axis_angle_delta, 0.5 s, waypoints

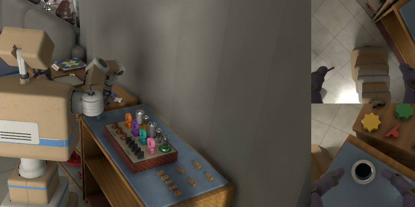R 567 -202 102, 19 34 -92, 88 -48 0, 66, tips 0 -42 146, 0 41 146. L 404 70 255, 0 0 -100, 0 -100 0, 126, tips 0 75 146, 0 -74 147. Base. Camera -1255 -582 1079, 89 2 -46, 5 -100 6

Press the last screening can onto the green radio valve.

right position: 0.1 -0.1 -2.7; gripper: 5.4; thumb: 0.0 0.7 0.0; index: 0.0 -0.7 0.0
base: 0.0 0.0 0.0
